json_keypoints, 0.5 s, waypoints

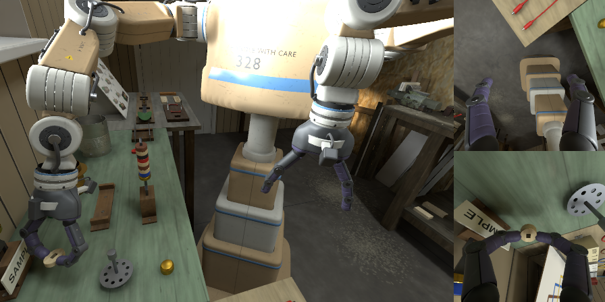R 575 -305 57, 35 0 -94, 1 100 0, 21, tips 0 -21 129, 0 17 130. L 392 117 190, 0 0 -100, 0 -100 0, 126, tips 0 75 146, 0 -74 147. Base. Camera 754 37 454, -86 -18 -48, -25 97 8
{"right": {"points": [533.8, -305.4, 169.9, 575.0, -325.7, 57.2, 575.4, -284.9, 57.3], "thumb": [0.0, -20.5, 129.1], "index": [0.0, 16.9, 130.1]}, "left": {"points": [392.5, 117.2, 309.5, 392.2, 44.3, 189.4, 392.3, 190.4, 189.6], "thumb": [0.0, 74.6, 146.0], "index": [0.0, -74.1, 146.5]}, "base": [0.0, 0.0, 0.000]}

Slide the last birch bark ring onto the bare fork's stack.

{"right": {"points": [534.7, -305.1, 365.2, 575.2, -318.1, 252.3, 575.5, -291.8, 252.4], "thumb": [0.0, -15.9, 127.3], "index": [0.0, 9.1, 126.9]}, "left": {"points": [392.3, 117.3, 309.5, 392.2, 44.3, 189.5, 392.2, 190.4, 189.5]}, "base": [0.1, 0.0, 0.000]}
